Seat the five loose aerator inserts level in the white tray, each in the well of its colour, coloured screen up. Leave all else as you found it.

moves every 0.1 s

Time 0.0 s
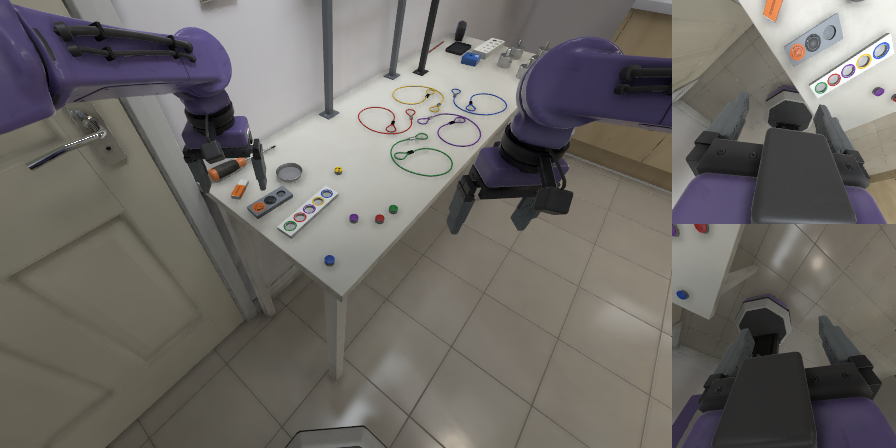C550 R557591327500600500600500508094e607521261 L451599356500600500600500508094e437518278

R500500500500500500460
R496501501501500500460e501502503 L495500497
R488502502502500500460e502505508 L488500493
R477505503503500500480e500507516 L477500486
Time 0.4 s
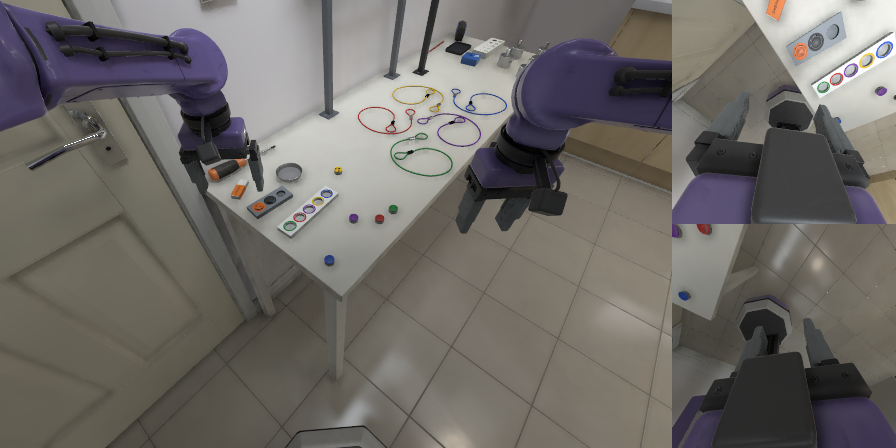C550 R555591327500600501600500508054e607521261 L449599355500600500600500508094e437517277

R465507505504500500500e496508524 L465500479
R454510507505500500500e489506531 L458500475
R445512509505500501500e478500534 L454500473
R440514510505500501500e467494534 L460500476
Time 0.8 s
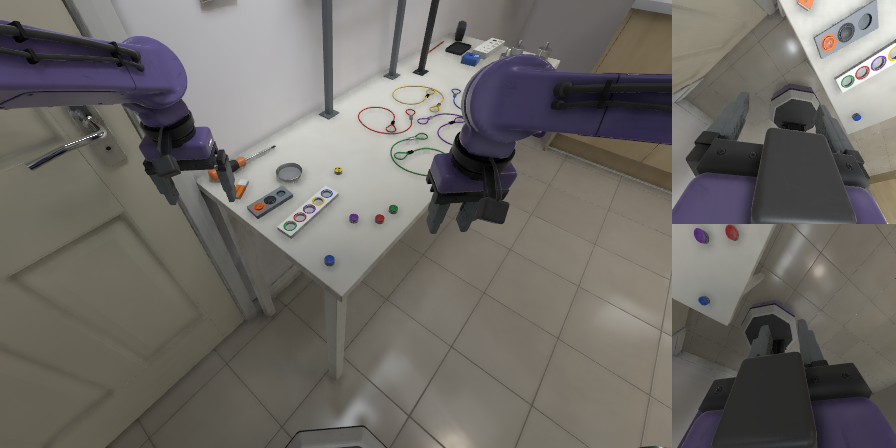C550 R541595329500600506600499508038e604523270 L436599348500600500600500508094e430513271

R437516510505500501500e459490532 L468500481
R437518510506500501500e454490530 L479500487
R437519510506500502500e451492529
R438521510506500502500e449495527
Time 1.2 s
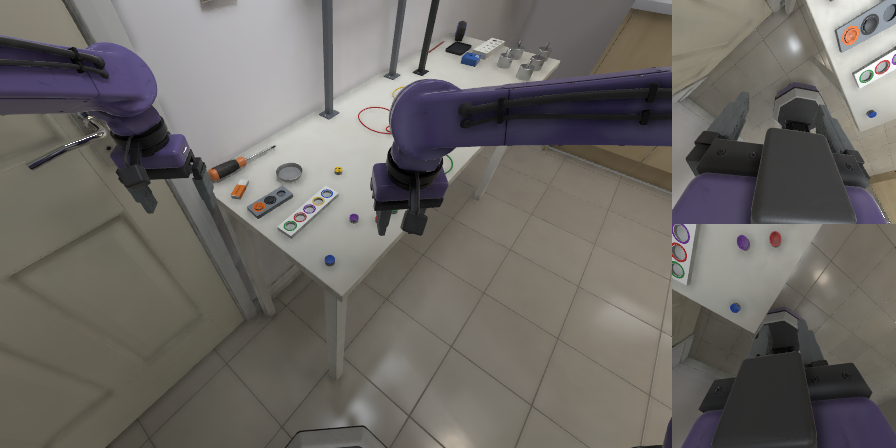C550 R522600333500599512600499507038e589520280 L430599344500600500600500508094e426511267

R438523510505500502500e444495523
R441527509505499501500e443498521
R445530508506499501500e446502519
R455532506506500501500
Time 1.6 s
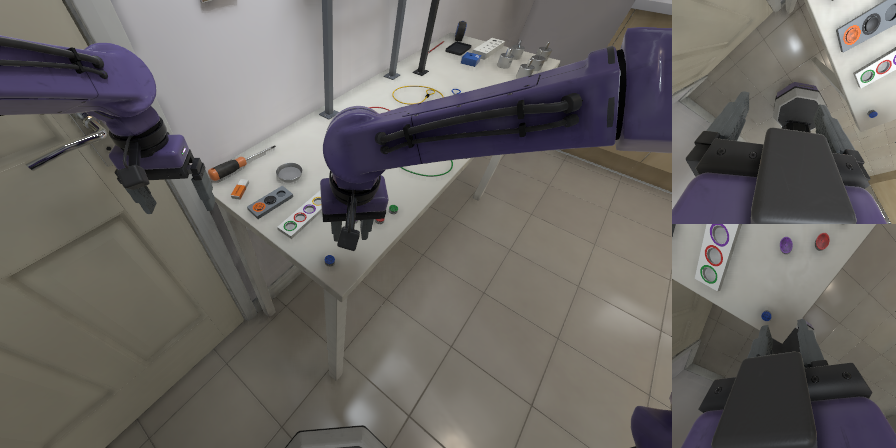C550 R503609336500599517600499508038e572519288 L430599343500600500600500508094e426511266

R467532505505500501500
R480528503
R491523502
R496516501
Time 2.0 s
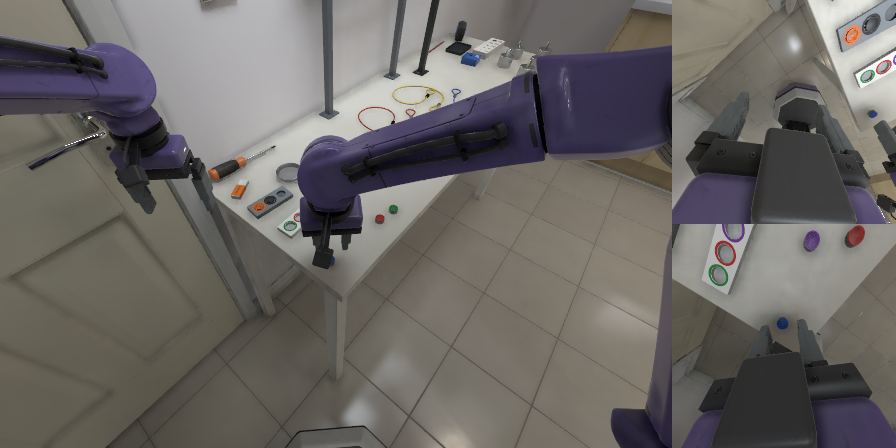C550 R497617336499598520600499508038e562521291 L430599343500600500600500508094e426511266

R499510501501500501500
R500506500
hold
hold
